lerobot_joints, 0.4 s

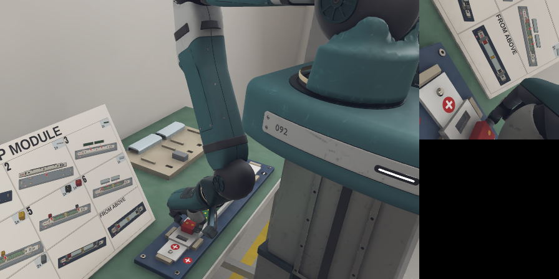R joints 103 87 127 -76 -32, -12 -298 39, -35 -9 -93, 21 -98 2, 13, tips 13 27 124, 15 65 125, 7 45 63. Torso joints 937. Base. Camera 540 177 606, -71 -56 -43, -65 75 9
{"j1.pos": 102.6, "j2.pos": 86.6, "j3.pos": 126.9, "j4.pos": -76.3, "j5.pos": -31.8, "grip.pos": 13, "thumb_x.pos": 12.9, "thumb_y.pos": 27.2, "thumb_z.pos": 123.8, "index_x.pos": 15.3, "index_y.pos": 65.0, "index_z.pos": 125.3, "middle_x.pos": 6.9, "middle_y.pos": 44.7, "middle_z.pos": 63.2, "t1.pos": 936.8, "forward.pos": 0.0, "left.pos": 0.0, "turn_left.pos": 0.0}

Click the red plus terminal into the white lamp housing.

{"j1.pos": 102.7, "j2.pos": 86.1, "j3.pos": 127.2, "j4.pos": -75.7, "j5.pos": -31.9, "grip.pos": 0, "thumb_x.pos": 18.8, "thumb_y.pos": 61.7, "thumb_z.pos": 110.2, "index_x.pos": 21.8, "index_y.pos": 31.4, "index_z.pos": 109.6, "middle_x.pos": 6.8, "middle_y.pos": 44.7, "middle_z.pos": 63.1, "t1.pos": 935.6, "forward.pos": 0.1, "left.pos": 0.0, "turn_left.pos": 0.0}
